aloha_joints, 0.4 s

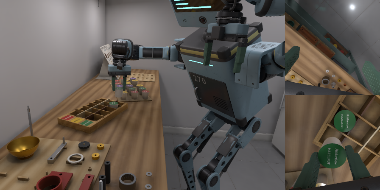R joints 116 39 -76 100 -93 101 -24, 531 -193 120, 1 0 -100, 99 -11 1, 45. L joints 18 127 42 114 132 -94 44, 385 310 327, 0 0 -100, 0 100 0, 110. Torso joints 339. Base. Camera 888 750 421, -44 -84 -31, -89 45 5
[0.309, 2.215, 0.728, 1.992, 2.305, -1.638, 0.766, 1.00, 2.031, 0.683, -1.332, 1.746, -1.625, 1.755, -0.415, 0.41, 0.339, 0.000, 0.000, 0.000]

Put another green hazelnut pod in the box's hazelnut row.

[0.310, 2.215, 0.728, 1.992, 2.305, -1.639, 0.766, 1.00, 1.965, 0.683, -1.360, 1.741, -1.674, 1.702, -0.424, 0.38, 0.339, 0.000, 0.000, 0.000]
